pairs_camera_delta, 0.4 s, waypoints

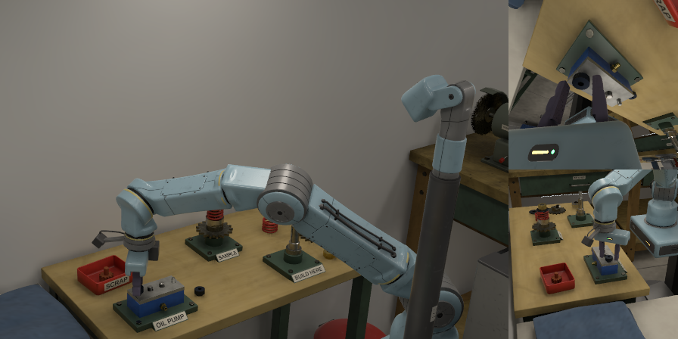R -257 246 1769, -7 92 39, -2 -39 92, 37. Base. Camera 1029, 6 -92 -40

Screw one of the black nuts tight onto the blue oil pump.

position x=-13 y=+2 z=-7 rotation rx=+3.5 ry=-48.0 rz=-20.3 | base forward=+0 left=+0 turn_left=+0.0
